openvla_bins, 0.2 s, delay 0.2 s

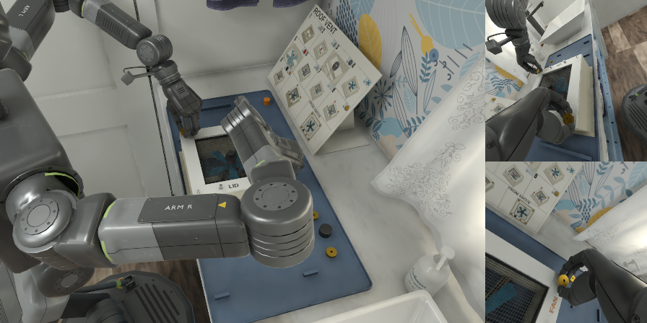R 97 27 941, -1 68 74, 98 -15 16, 17, tips 15 30 124, 24 62 125, 6 62 126, -10 43 56, -22 42 51. L -161 -87 1042, -2 68 74, -72 -52 46, 17, tips 15 -31 124, 24 -63 125, 6 -63 125, -10 -43 56, -22 -42 51. Base. Camera 822, 2 -68 -74

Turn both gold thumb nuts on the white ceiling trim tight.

128 128 129 127 184 189 6 128 128 128 128 128 128 128 128 128 128 128 128 128 128 128 128 128 129 127 183 188 5 128 128 128 128 128 128 128 128 128 128 128 128 128 128 128 128 128 128
